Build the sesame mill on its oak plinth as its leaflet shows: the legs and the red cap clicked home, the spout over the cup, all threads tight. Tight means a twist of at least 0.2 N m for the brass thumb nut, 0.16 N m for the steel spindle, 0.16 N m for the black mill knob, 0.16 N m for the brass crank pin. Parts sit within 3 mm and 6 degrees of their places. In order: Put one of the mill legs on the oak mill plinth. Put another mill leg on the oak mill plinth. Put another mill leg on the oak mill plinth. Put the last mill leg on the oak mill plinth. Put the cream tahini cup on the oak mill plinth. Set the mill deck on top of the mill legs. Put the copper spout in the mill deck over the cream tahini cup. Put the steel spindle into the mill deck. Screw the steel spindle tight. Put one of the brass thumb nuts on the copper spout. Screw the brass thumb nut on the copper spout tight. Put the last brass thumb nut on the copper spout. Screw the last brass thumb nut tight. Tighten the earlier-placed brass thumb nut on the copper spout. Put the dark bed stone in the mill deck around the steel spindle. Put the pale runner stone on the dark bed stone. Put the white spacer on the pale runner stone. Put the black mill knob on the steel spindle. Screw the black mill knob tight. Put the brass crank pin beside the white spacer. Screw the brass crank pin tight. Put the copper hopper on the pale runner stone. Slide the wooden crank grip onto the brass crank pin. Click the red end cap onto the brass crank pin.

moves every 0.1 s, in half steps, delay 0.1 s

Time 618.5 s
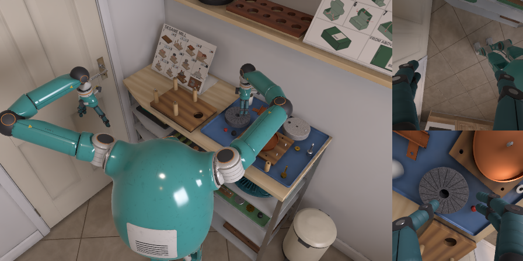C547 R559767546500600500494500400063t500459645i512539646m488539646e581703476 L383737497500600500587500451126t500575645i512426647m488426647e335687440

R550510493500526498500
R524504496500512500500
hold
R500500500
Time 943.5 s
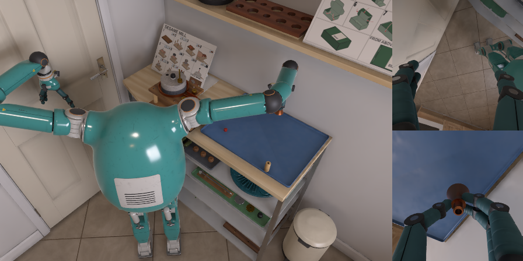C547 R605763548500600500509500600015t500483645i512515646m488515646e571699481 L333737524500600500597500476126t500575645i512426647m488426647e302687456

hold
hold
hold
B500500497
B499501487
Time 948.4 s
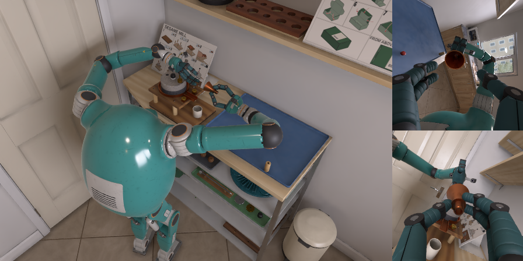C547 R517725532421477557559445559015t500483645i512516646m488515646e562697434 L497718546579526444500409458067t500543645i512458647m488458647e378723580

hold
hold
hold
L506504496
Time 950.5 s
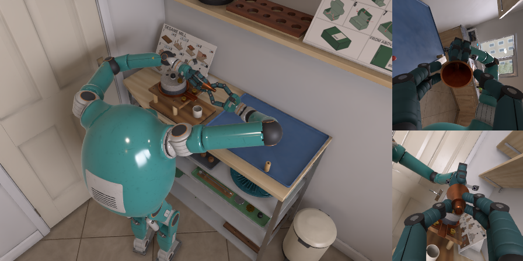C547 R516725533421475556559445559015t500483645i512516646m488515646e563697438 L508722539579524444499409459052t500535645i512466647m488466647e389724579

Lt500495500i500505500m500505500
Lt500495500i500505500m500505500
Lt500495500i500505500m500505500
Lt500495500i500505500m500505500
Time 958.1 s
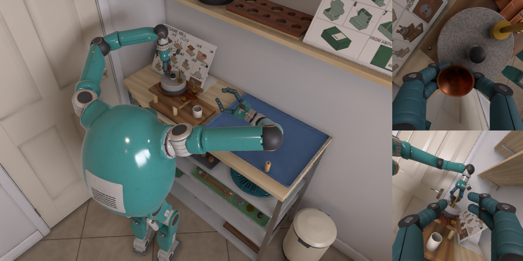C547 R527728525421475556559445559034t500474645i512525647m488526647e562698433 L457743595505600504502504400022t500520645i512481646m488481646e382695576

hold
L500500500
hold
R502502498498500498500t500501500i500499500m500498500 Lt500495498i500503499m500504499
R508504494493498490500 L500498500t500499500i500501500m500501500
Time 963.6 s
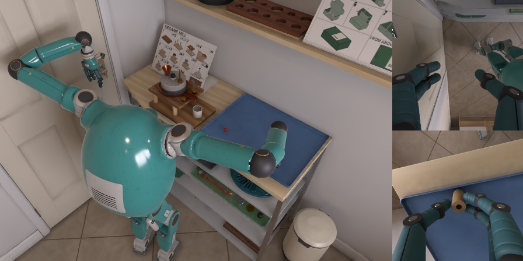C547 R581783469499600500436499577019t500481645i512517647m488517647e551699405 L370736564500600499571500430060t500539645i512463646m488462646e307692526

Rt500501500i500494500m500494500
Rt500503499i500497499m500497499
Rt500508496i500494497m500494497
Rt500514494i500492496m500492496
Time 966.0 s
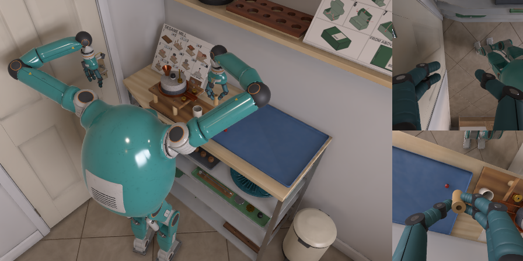C547 R519733534500600499406501535012t500484645i512513646m488514646e553676465 L370736564499600500571500430060t500539645i512463646m488462646e307692526

R419448585502480500500
R419448583502480500500
R419448583500480500500
R419448585500480500500
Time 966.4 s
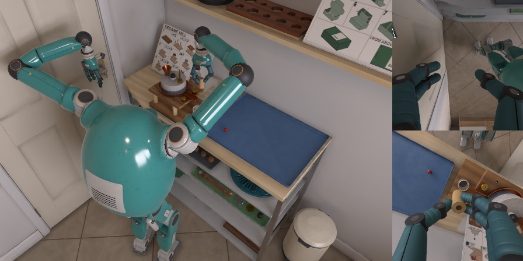C547 R501722552500600500402500520012t500484645i512513646m488514646e540670485 L370736564499600500571500430060t500539645i512463646m488462646e307692526

R419450585502480500500
R419452585502480500500
R425466579502482500500
R436490568502486500500
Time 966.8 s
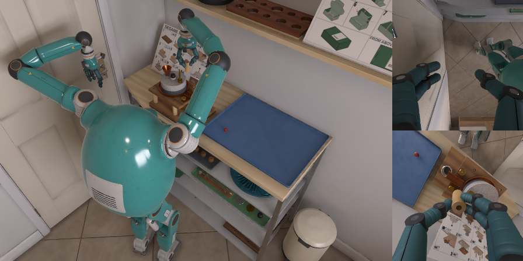C547 R484711571500600499400500505012t500484645i512513646m488514646e519668503 L370736564499600500571500430060t500539645i512463646m488462646e307692526

R455510549502490500500
R478522525
R495520508502498500500
R500510502
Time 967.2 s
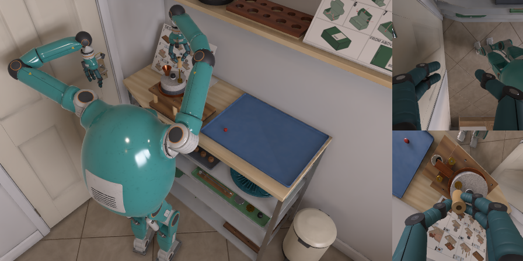C547 R476713579501600500400501499012t500484645i512513646m488514646e505672513 L369736564500600499571500430060t500539645i512463646m488462646e307692526

hold
hold
hold
R500502500500500502500
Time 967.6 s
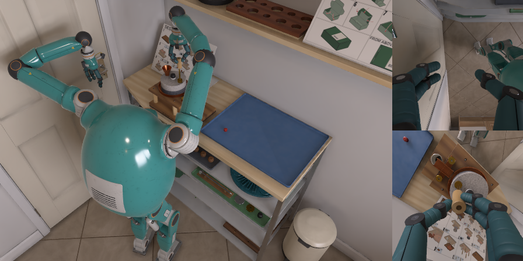C547 R476714580501600500400501499012t500484645i512513646m488514646e505672513 L369736564500600499571500430060t500539645i512463646m488462646e307692526

R500504498
R500506498500500504500
R500508500502500504500
R500510500502500504500
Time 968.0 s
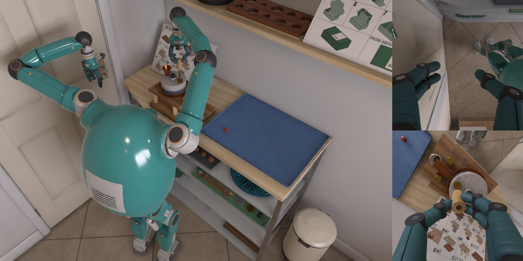C547 R475715579498600500400498499012t500484645i512513646m488514646e506673513 L370736564500600499571500430060t500539645i512463646m488462646e307692526

R500510498
R500512500
R502512500
R502510500
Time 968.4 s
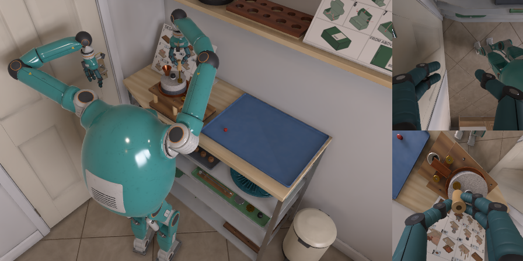C547 R475717579497600501400497499012t500484645i512513646m488514647e509673512 L370736564500600499571500430060t500539645i512463646m488462646e307692526

R500508500
R500506500
hold
hold
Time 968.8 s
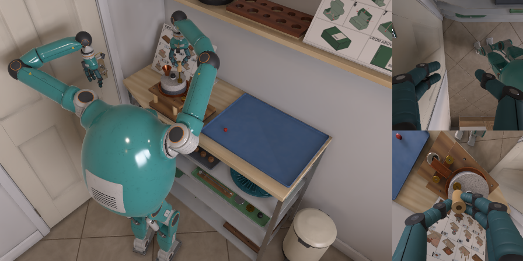C547 R476719579497600501400497499012t500484645i512513646m488514646e510674512 L370736564500600499571500430060t500539645i512463646m488462646e307692526

hold
R500506500t500512496m500489496
R500514500
R500526500
R500534500
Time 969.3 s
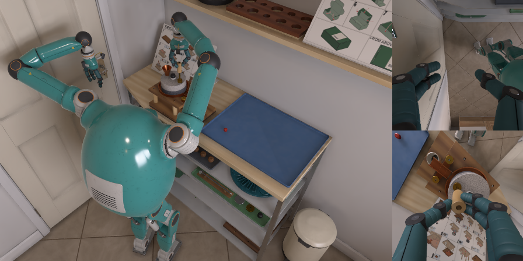C547 R476721579497600501400497499012t500484645i512513646m488514647e510675512 L370736564500600499571500430060t500539645i512463646m488462646e307692526

R500542500
R500544500
R500536500
R500528500
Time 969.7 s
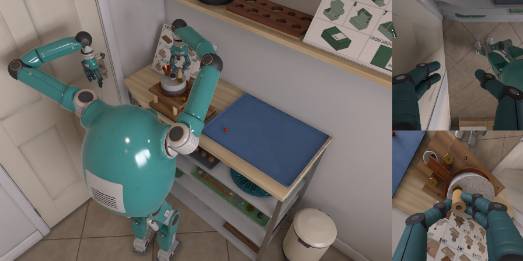C547 R476730579497600501400497499012t500484645i512513646m488514647e513677513 L370736564500600499571500430060t500539645i512463646m488462646e307692526

R500518500
R500510500
hold
hold
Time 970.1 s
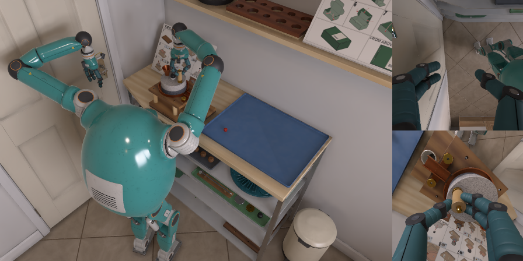C547 R476733579497600501400497499012t500484645i512513646m488514647e514679513 L370736564500600499571500430060t500539645i512463646m488462646e307692526

R500500500t500509497i500494498m500492497
R500498500t500503499i500498499m500497499
R500496500t500499500i500501500m500501500
R500492500t500498500i500502500m500502500
R500482500t500497500i500503500m500503500
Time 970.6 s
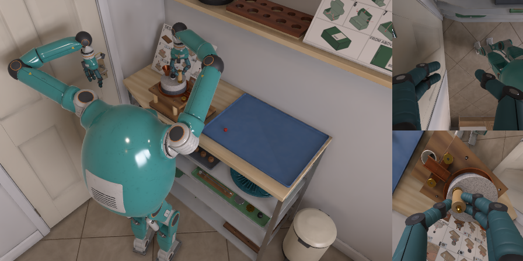C547 R476733579497600501400497499014t500483646i512514646m488515647e514679513 L370736564500600499571500430060t500539645i512463646m488462646e307692526

R500472500t500496500i500504500m500504500
R502452498t500495500i500507500m500506500
R510438493m500504500
R529450478500502500500t500498500i500504500
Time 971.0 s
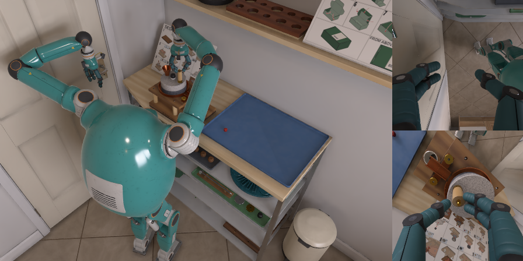C547 R476727579497600501400497499023t500479646i512518647m488519647e513677513 L370736564500600499571500430060t500539645i512463646m488462646e307692526

R550476463
R565516452498504498500
R575550447e581502449
R575572447498504500500
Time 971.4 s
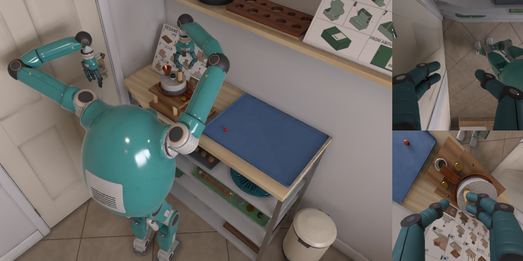C547 R485721572498600501400498500028t500477646i512522647m488522647e521673506 L370736564500600499571500430060t500539645i512463646m488462646e307692526

R571578447500504500500
R569580448500504498500
R569582448500504498500
R569582450498504500500
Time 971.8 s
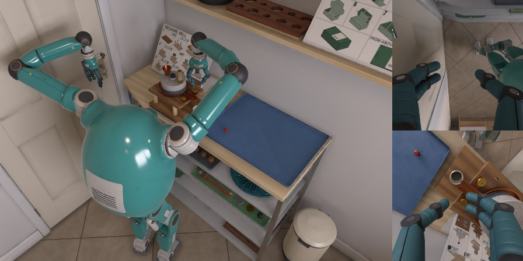C547 R501738561498600501400498503028t500477646i512522647m488522647e538677494 L370736564500600500571500430060t500539645i512463646m488462646e307692526

R569582450498504500500
R569582450
R569582450500504498500
R569582448
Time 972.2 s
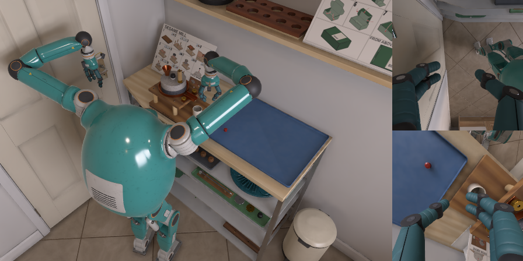C547 R515755550499600500400499506028t500477646i512522647m488522647e550684484 L370736564500600499571500430060t500539645i512463646m488462646e307692526

R567582450500504498500e533528450
R567580452
R561572456500502500500
R546556465500502500500
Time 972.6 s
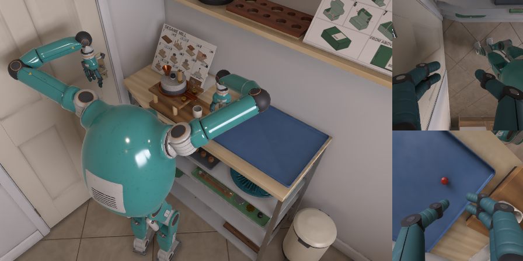C547 R530773539500600500400500508028t500477646i512522647m488522647e557691473 L370736564500600500571500430060t500539645i512463646m488462646e307692526

R529534478500502498500
R513516489
hold
hold
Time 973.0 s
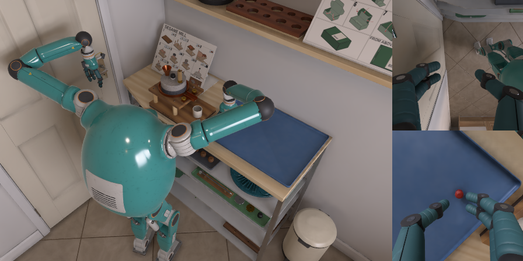C547 R537781533500600500400500509028t500477646i512522647m488522647e560695468 L370736564500600499571500430060t500539645i512463646m488462646e307692526

hold
R500508502
R500520502
R498536502
R498542502
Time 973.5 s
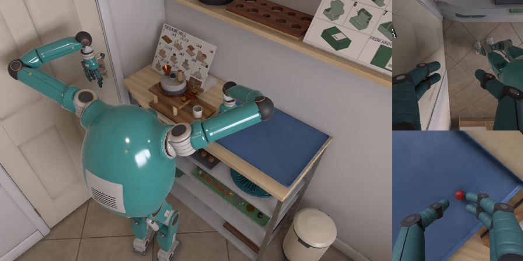C547 R537783533500600500400500510028t500477646i512522647m488522647e560696468 L370736564500600499571500430060t500539645i512463646m488462646e307692526

R498538500
R500524500
R500512500
hold
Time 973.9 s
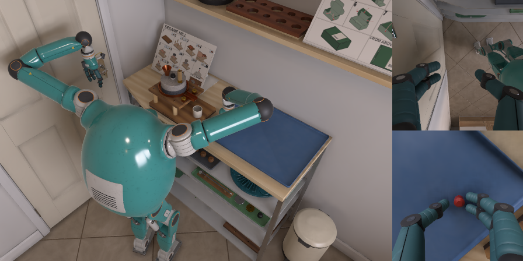C547 R537791534500600500400500510028t500477646i512522647m488522647e561699471 L370736564500600499571500430060t500539645i512463646m488462646e307692526

hold
Rt500505500i500495500m500495500
hold
Rt500505500i500495500m500495500
Rt500505500i500495500m500495500
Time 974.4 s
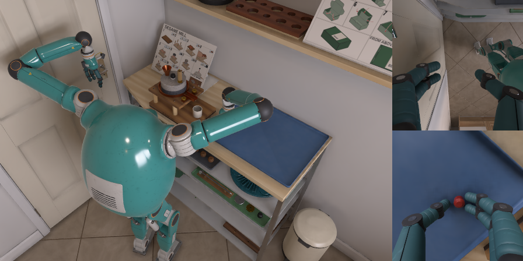C547 R537791534500600500400500509022t500480646i512519647m488519647e561699471 L370736564500600499571500430060t500539645i512463646m488462646e307692526

Rt500505500i500495500m500495500
Rt500505500i500495500m500495500
Rt500505500i500495500m500495500
Rt500501500i500499500m500499500
